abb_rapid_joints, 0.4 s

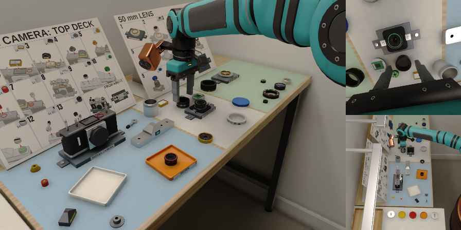R joints 29 25 80 0 75 -28, 791 -409 41, 0 0 -100, 2 100 0, 60. Camera 305 229 419, 56 -67 -49, -77 -64 -1
MoveAbsJ [29.2,24.7,79.5,-0.1,75.3,-28.3], vmax, fine, tool0;
g_MoveTo 60.4;

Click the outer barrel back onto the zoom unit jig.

MoveAbsJ [29.2,24.9,80.5,-0.1,74.2,-28.3], vmax, fine, tool0;
